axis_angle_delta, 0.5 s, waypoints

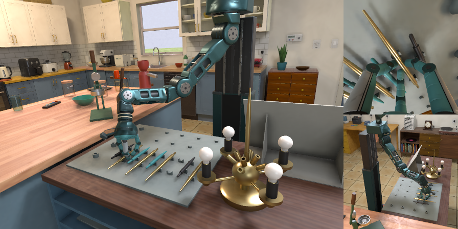R 567 -265 32, -9 -9 -99, -86 -49 12, 18, tips 0 -16 153, 17 10 154, -14 8 153. Base. Camera 1201 335 481, -82 -48 -31, -49 87 -6

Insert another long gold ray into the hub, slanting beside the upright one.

position: -0.1 0.2 0.0; rotation: 0.01 0.00 1.00 0.5; gripper: 0.0; thumb: 0.0 1.7 -0.7; index: -1.8 -1.1 -1.1; middle: 1.9 -1.1 -1.2
base: 0.0 0.0 0.0
